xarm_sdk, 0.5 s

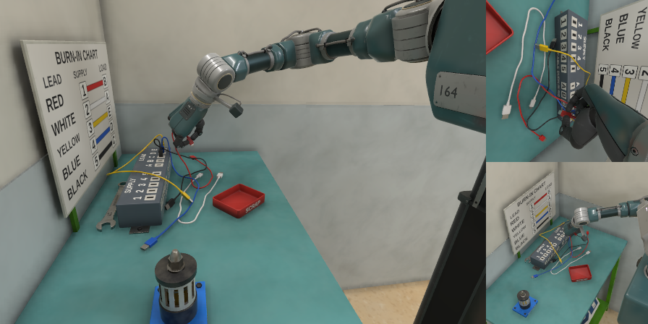R 530 -400 936, -3 -65 -76, 81 43 -40, 2, tips 17 34 106, 18 57 109, 7 45 63, -10 42 56, -22 42 51. Base. Camera 516 367 1194, -17 -91 -39, -98 17 4
arm.set_servo_cartesian([529.7, -400.4, 935.5, -152.2, 30.9, 133.3])
arm.set_gripper_position(16)
arm.move_thumb(17.5, 34.4, 106.3)
arm.move_index(18.4, 57.2, 108.6)
arm.move_middle(6.6, 45.1, 62.9)
arm.move_ring(-10.4, 42.2, 56.3)
arm.move_little(-22.0, 42.0, 51.0)
base.move(0.0, 0.0, 0.0)

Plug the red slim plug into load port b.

arm.set_servo_cartesian([604.3, -402.8, 924.8, -159.8, 47.6, 116.8])
arm.set_gripper_position(0)
arm.move_thumb(19.6, 50.7, 96.9)
arm.move_index(22.2, 40.4, 97.5)
arm.move_middle(6.6, 44.9, 63.3)
arm.move_ring(-10.6, 42.4, 56.1)
arm.move_little(-21.3, 41.2, 51.5)
